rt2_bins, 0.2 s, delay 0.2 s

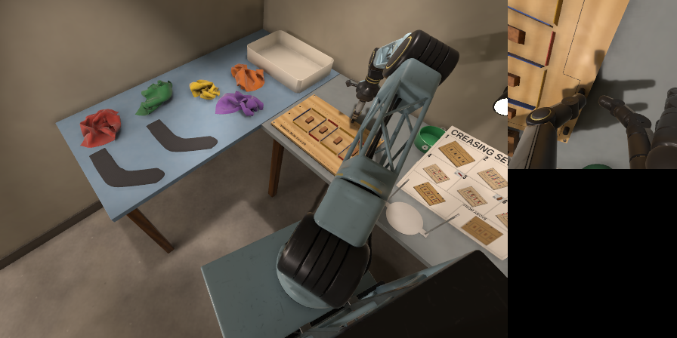R 609 -674 68, -1 1 -100, 57 -82 -1, 21, tips 0 -24 176, 30 124 157, 0 21 178, -30 124 157. Base. Head -25 56. Camera 5 173 921, 50 -23 -83, -42 -91 0

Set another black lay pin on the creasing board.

0 98 135 142 127 126 140 217 128 128 128 128 128 128 128 128 128 128 128 128 128 128 128 128 128
